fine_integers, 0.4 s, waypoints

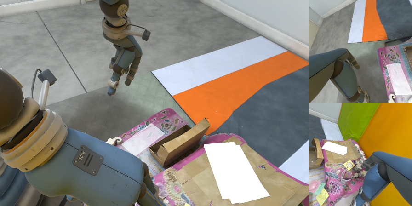R 687 -82 251, 0 0 -100, 100 0 0, 154, tips 26 -17 196, 37 167 198, 7 168 200, -22 168 194. L 536 387 166, -17 -36 -92, -13 -91 38, 75, tips 27 -6 198, 26 -144 200, 11 -70 119, -18 -65 107. Camera 788 -278 741, -13 72 -69, 97 23 5
68701,-8150,25062,-22207,-22215,6,15360,2631,-1734,19636,3710,16705,19850,696,16785,19959,-2207,16843,19371,53565,38702,16571,27418,-2263,-2015,7529,2674,-575,19817,2640,-14397,19960,1108,-6991,11915,-1824,-6477,10672

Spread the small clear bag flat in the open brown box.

68703,-8130,25040,-22204,-22223,16,15360,2630,-1732,19637,3712,16701,19851,695,16783,19960,-2208,16840,19372,56181,35348,11346,25345,4405,-705,7509,2667,-555,19815,2644,-14415,19959,1108,-6992,11927,-1824,-6482,10695
